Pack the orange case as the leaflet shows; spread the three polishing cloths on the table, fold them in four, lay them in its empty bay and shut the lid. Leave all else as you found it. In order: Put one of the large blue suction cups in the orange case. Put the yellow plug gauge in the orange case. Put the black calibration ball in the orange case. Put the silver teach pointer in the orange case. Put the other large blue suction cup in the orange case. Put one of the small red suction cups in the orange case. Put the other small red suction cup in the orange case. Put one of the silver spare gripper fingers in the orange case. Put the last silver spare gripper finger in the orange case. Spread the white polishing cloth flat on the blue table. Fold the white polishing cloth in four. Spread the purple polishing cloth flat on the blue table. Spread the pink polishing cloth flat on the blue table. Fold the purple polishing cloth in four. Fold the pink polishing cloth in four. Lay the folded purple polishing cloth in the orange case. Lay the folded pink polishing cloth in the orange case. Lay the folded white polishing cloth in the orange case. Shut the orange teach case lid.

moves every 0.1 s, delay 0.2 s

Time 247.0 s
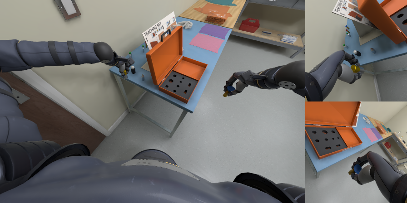C558 R588598326500600500506500600010t515531624i525557626m506555625r490543556l478542551e637551238 L458609366492600503476501403018t515470624i524438625m506436626r490457556l478458551e386542305 E509557

L537499466499507500500e518497515
L540500471500508500500e525496519
L545501477500509500500e531496522
L548501483499510500500e536497523
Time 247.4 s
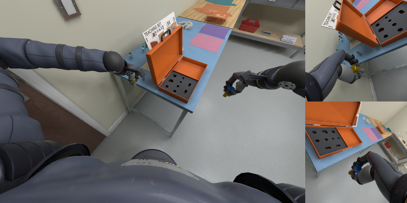C557 R588598326500600500506500600010t515531624i525557626m506555625r490543556l478542551e637551238 L473609351492600503466500406018t515470624i524438625m506436626r490457556l478458551e392541310 E509557

L549501489499510500500e540499522
L549501495500509499500e542500520
L548502504500508499500e541501517
L545502516500506499500e540502514
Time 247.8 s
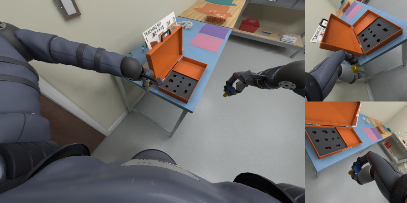C557 R588598326500600500506500600010t515531624i525557626m506555625r490543556l478542551e637551238 L493610343492600504453499411018t515470624i524438625m506436626r490457556l478458551e407540319 E509557

L539502528500504500500
L533501536
L529501541
L527500543e530506505
